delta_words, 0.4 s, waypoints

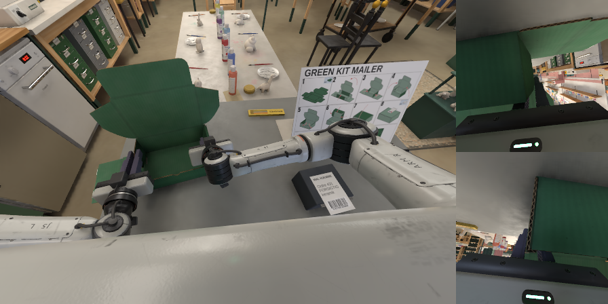R -84 472 362, -24 59 77, -96 -2 -28, 23. L -314 437 272, -27 28 92, -96 0 -28, 14. Base. Head -5 57. Camera 512, 0 84 54, 100 0 0

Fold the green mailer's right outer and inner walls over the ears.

R right 2 down 6 away 1 tipright 1 close 10 L left 2 up 4 away 3 tipright 1 B500500500
